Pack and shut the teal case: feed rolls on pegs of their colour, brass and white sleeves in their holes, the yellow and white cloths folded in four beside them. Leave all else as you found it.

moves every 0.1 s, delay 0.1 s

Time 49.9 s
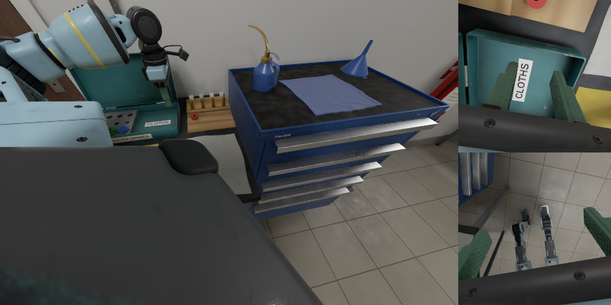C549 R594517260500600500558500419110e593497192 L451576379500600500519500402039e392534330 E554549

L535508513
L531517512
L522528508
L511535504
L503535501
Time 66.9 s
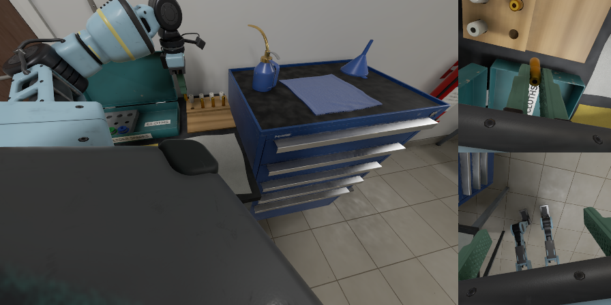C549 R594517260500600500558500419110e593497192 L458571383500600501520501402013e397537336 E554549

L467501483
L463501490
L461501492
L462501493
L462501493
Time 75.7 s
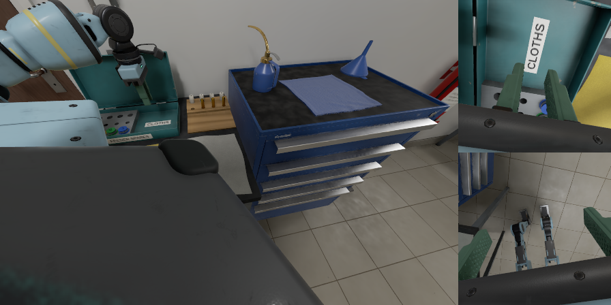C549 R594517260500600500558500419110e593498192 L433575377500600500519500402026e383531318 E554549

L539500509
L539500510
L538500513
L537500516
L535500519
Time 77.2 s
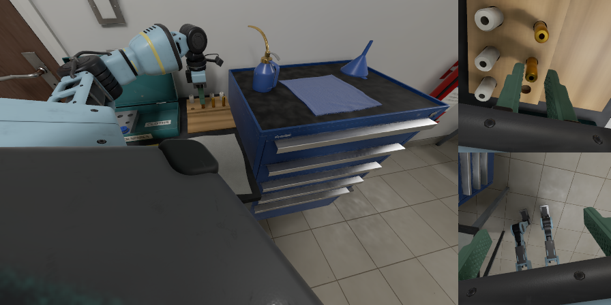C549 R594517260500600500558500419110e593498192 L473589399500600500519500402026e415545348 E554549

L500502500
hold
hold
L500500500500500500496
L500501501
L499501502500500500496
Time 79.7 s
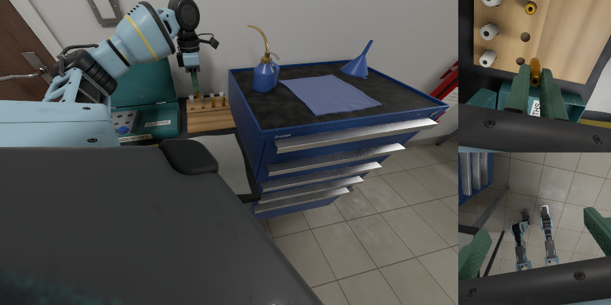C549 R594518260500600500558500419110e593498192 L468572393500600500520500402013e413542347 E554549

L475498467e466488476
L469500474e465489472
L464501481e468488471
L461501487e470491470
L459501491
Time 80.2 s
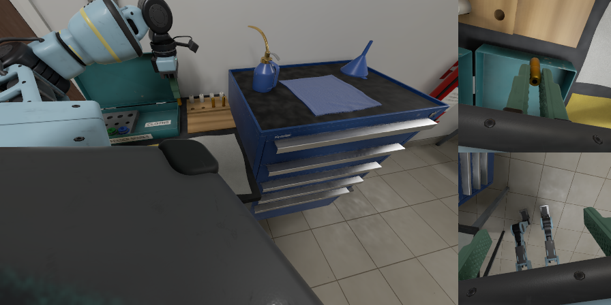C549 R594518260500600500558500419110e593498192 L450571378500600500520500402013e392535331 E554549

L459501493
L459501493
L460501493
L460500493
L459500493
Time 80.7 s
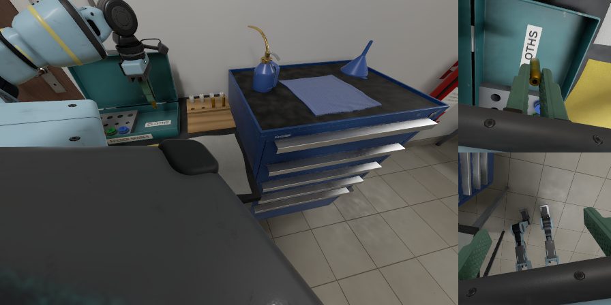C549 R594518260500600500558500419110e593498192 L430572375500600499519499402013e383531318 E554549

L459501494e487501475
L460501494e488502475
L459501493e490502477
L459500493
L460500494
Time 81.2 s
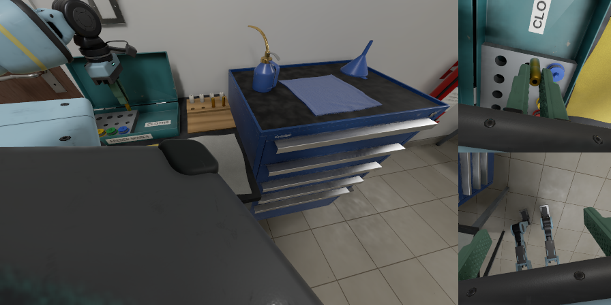C549 R594517260500600500558500419110e593498192 L408572371500600499520499402013e376531304 E554549

L459500494
L460501494
L463500494
L469500495
L478500496
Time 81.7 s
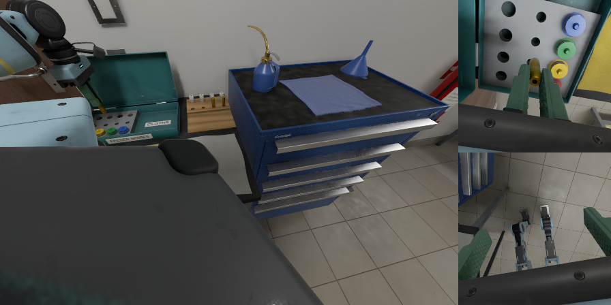C549 R594517260500600500558500419110e593498192 L386573367500600499520499402013e372531293 E554549

L487500498
L494500499
hold
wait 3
L500501500
L500503500
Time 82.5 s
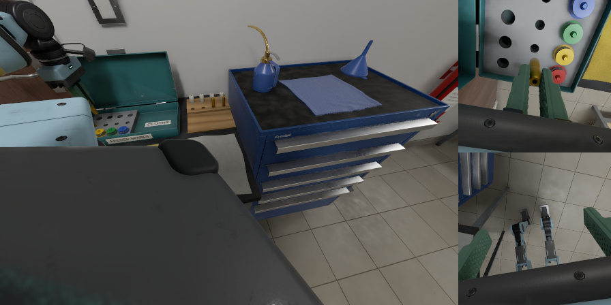C549 R594517260500600500558500419110e593498192 L382573367500600499520499402013e372531291 E554549

L500505500501500500500
L500506500
L500506500e499506500
L501505500
L501506500
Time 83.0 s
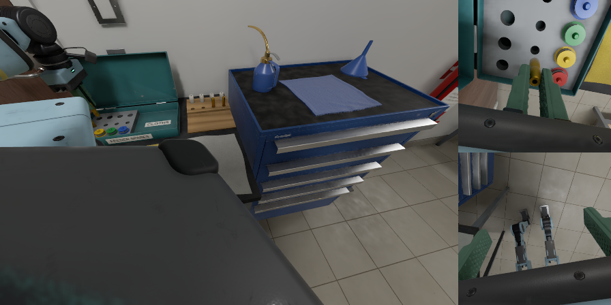C549 R594517260500600500558500419110e593498192 L382575367500600500520500402013e372532291 E554549

L500506500
L500505500
L500505500
L500506500
L500506500
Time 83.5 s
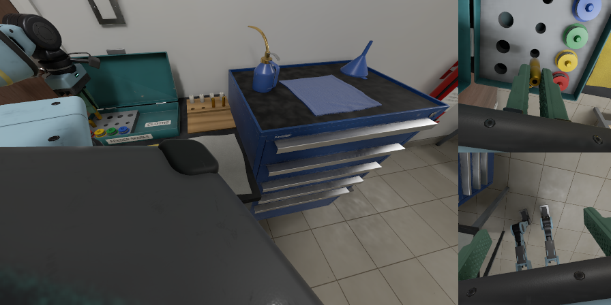C549 R594518260500600500558500419110e593498192 L383579367500600500520500402013e372534291 E554549

L500506500
L500505500
L500505500
L500505500
L500506500
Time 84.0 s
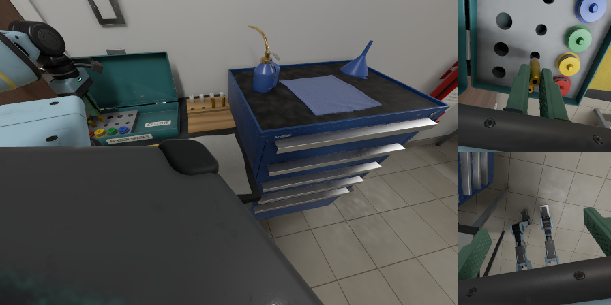C549 R594518260500600500558500419110e593498192 L383582367500600500520500402013e371535290 E554549

L500506500
L500506500
L500505500
L500505500
L500506500
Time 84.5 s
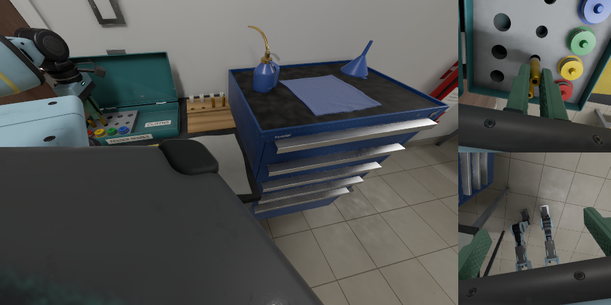C549 R594518260500600500558500419110e593498192 L382585367500600500520500402013e371536290 E554549

L500506500
L500505500
L500505500
L500506500
L500506500
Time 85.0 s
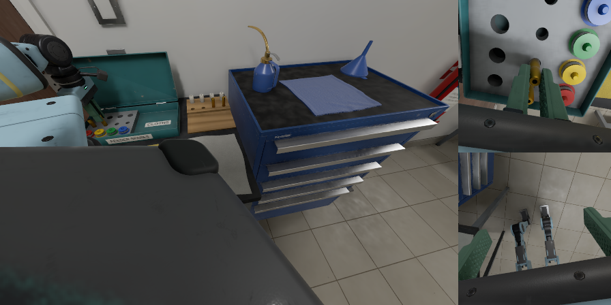C549 R594518260500600500558500419110e593498192 L382588367500600500520500402013e371537290 E554549

L500505500
L500505500
L500505500
L500504500
L500500500
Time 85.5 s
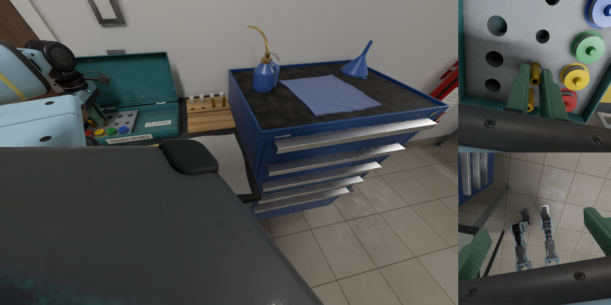C549 R594518260500600500558500419110e593498192 L382591367500600500520500402013e371537290 E554549

hold
hold
hold
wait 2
L500500500500500500514
hold
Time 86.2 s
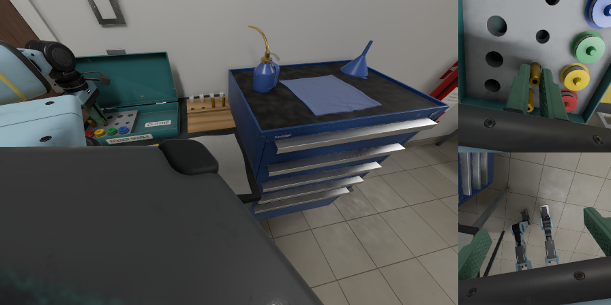C549 R594518260500600500558500419110e593498192 L382591367500600500520500402014e371537290 E554549

hold
hold
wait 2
L500496500
L500490500
L500481500
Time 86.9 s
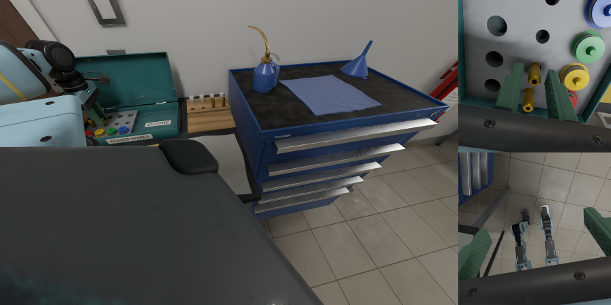C549 R594518260500600500558500419110e593498192 L383590367500600500519500402027e371537290 E554549

L502474500
L511472502
L522475504
L531484506500501500500
L537494508e504500516
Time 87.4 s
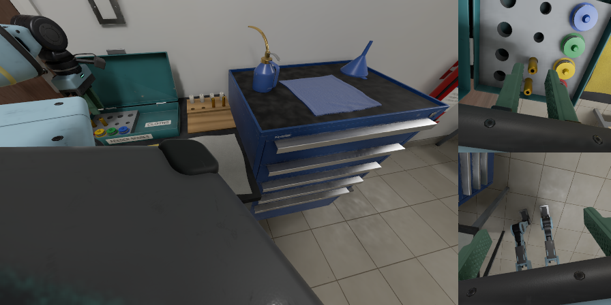C549 R594518260500600500558500419110e593498192 L387578368500600500520500402027e372532292 E554549

L540499509e505502519
L540500509e506501520
L539500508e508500523
L540500508
L540500508
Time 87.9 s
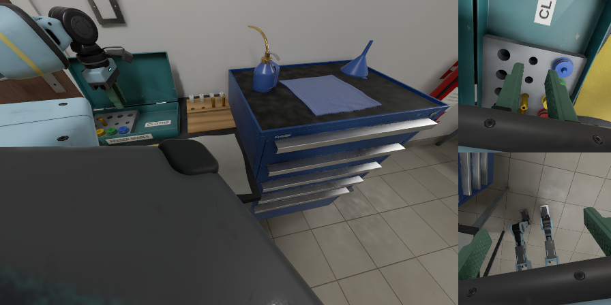C549 R594518260500600500558500419110e593498192 L410576373500600500519500402027e376532305 E554549

L539499508
L539499508
L539499508
L539500508e516507528
L539500509
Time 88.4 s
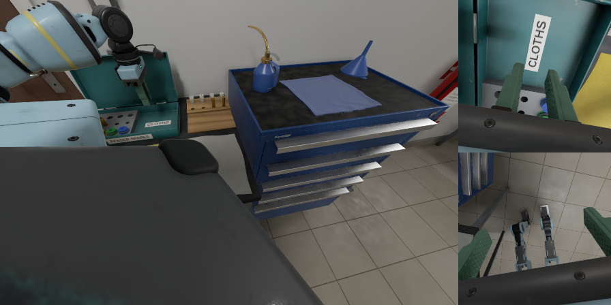C549 R594518260500600500558500419110e593498192 L431576377499600500519500402027e384532319 E554549

L539500510
L538500510
L538500512
L538500515
L537500517
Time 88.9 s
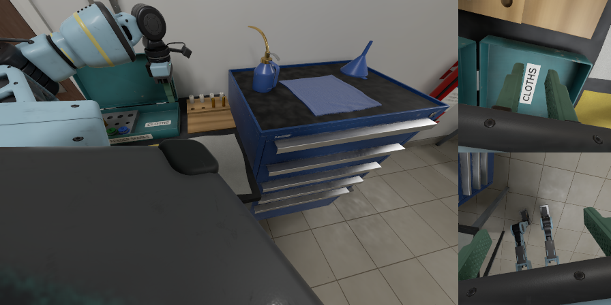C549 R594518260500600500558500419110e593498192 L450576382500600500519500402027e393535332 E554549

L536501518
L535501520
L534501522
L533502522
L533503522
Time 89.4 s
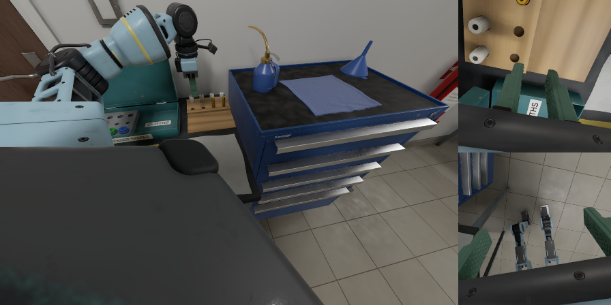C549 R594518260500600500558500419110e593498192 L470576392500600500519500402027e411541346 E554549

L530511520
L524521516
L513528510e509504503
L504528504
L500521501
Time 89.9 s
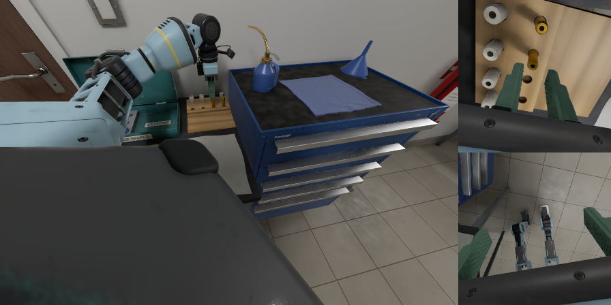C549 R594518260500600500558500419110e593498192 L484586402499600500519500402027e426547353 E554549

L499514499
L500506500
hold
hold
hold
L500499500500500500496
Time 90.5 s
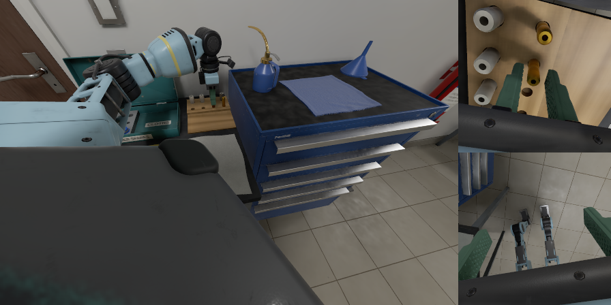C549 R594518260500600500558500419110e593498192 L484591402500600500519501402027e425548353 E554549

hold
L500500501500500500496
L500500501
L500500501500500500496
hold
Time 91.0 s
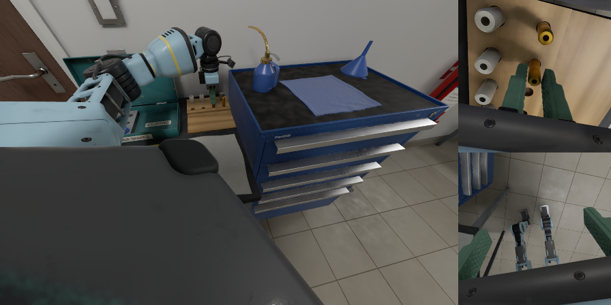C549 R594518260500600500558500419110e593498192 L484591402499600500519500402015e425548353 E554549

L500500500500500500496
hold
L500500500500500500496
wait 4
L500496500
L500490500
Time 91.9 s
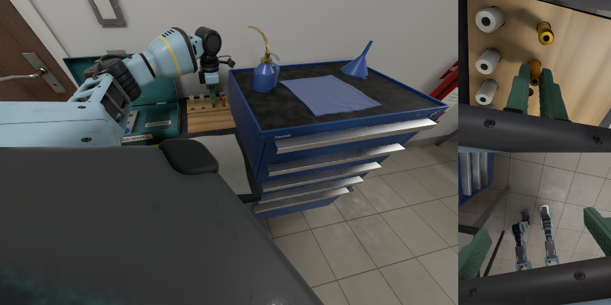C549 R594518260500600500558500419110e593498192 L484590402499600500519500402013e425548353 E554549

L500480500
L500472499
L496467495
L490467489500499500500
L481475481
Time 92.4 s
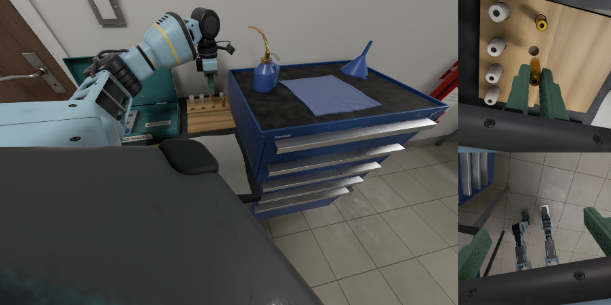C549 R594518260500600500558500419110e593498192 L482577401500600501519501402013e426546353 E554549

L475486474
L472495471
L471499470
L470500472
L468500475e464490475
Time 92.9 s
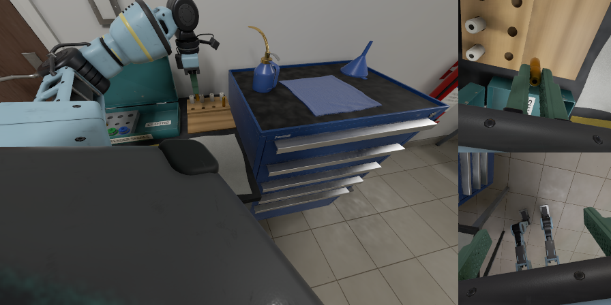C549 R594518260500600500558500419110e593498192 L467572385500600501520501402013e406539343 E554549

L465501480e466492473
L461501484
L461501489
L460501492
L460501494
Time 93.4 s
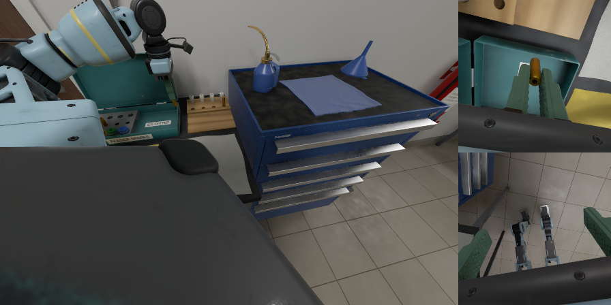C549 R594518260500600500558500419110e593498192 L449572378500600501520501402013e392535331 E554549

L459501493
L460500493e481498472
L459500494
L460501494
L460501494
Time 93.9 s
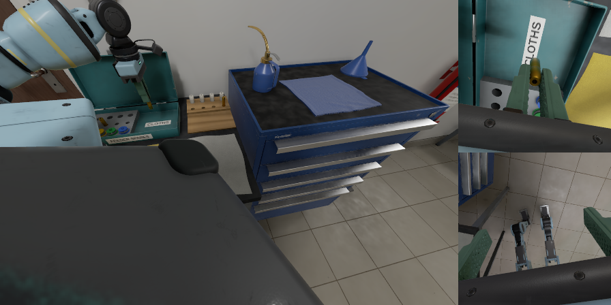C549 R594518260500600500558500419110e593498192 L427572374500600501520500402013e381532315 E554549

L460501494
L459500494e490502477
L459501493e491503478
L461501494e492503479
L464501495
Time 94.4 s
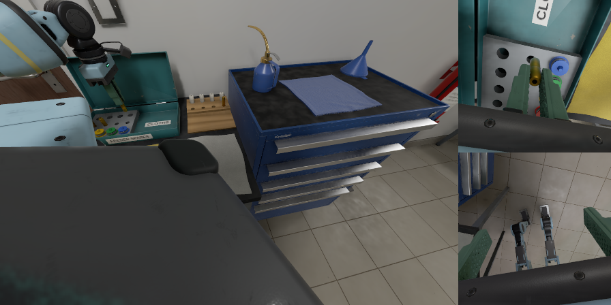C549 R594518260500600500558500419110e593498192 L405573371500600500520500402013e375532302 E554549

L469500495
L478500496
L487500498
L494500500
hold
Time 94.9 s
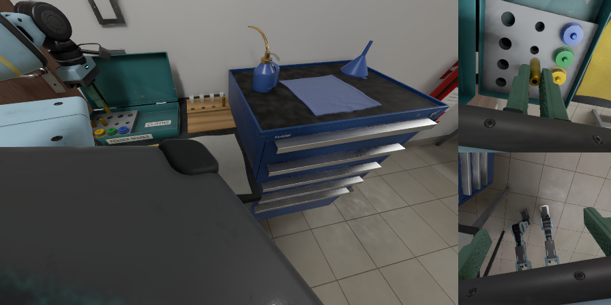C549 R594518260500600500558500419110e593498192 L392573369500600500520500402013e373533295 E554549

L500500500
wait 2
L500501500
L501502500
L501504500
L500505500
L500505500
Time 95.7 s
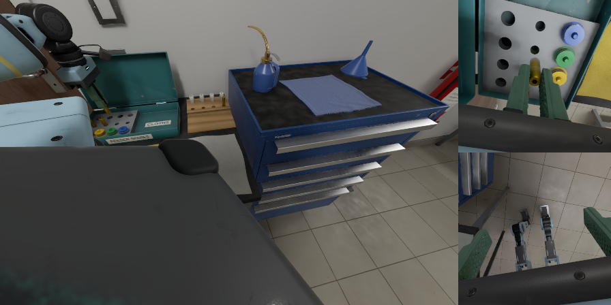C549 R594518260500600500558500419110e593498192 L392574369500600500520500402013e373533295 E554549

L500505500
L500506500
L500506500
L500506500
L500506500
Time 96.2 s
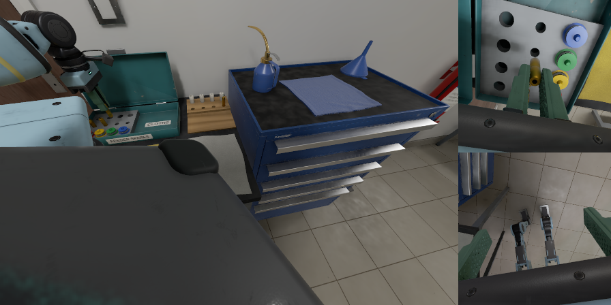C549 R594518260500600500558500419110e593498192 L392577369500600500520500402013e372534294 E554549

L500505500
L500505500
L500505500
L500506500
L500506500
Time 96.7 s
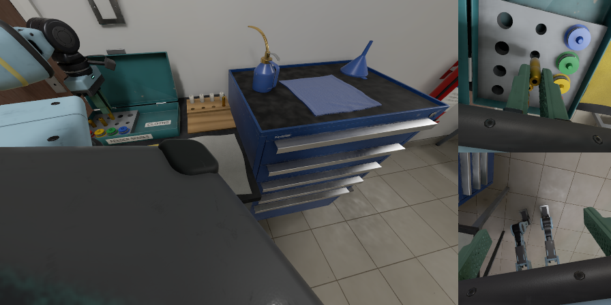C549 R594518260500600500558500419110e593498192 L392581369500600500520500402013e372534294 E554549

L500506500
L500505500
L500505500
L500506500
L500506500
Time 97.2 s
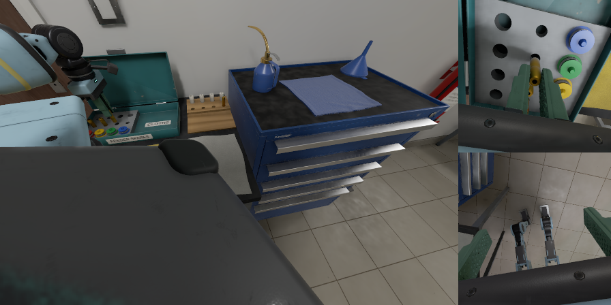C549 R594518260500600500558500419110e593498192 L392584369500600500520500402013e372535294 E554549

L500505500
L500505500
L500506499e500504501
L501506500e500505501
L500506500
